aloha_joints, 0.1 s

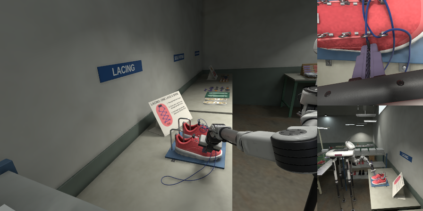R joints -68 97 108 130 104 38 -162, 672 -64 83, 33 -44 -83, -94 -17 -28, 4. Torso joints 676. Base. Camera 564 745 639, 40 -86 -32, -92 -39 -9
[-1.179, 1.688, 1.894, 2.261, 1.815, 0.671, -2.825, 0.03, 0.676, 0.000, 0.000, 0.000]

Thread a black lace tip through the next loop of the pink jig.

[-1.256, 1.620, 1.930, 2.224, 1.699, 0.565, -2.631, 0.00, 0.676, 0.000, 0.000, 0.000]
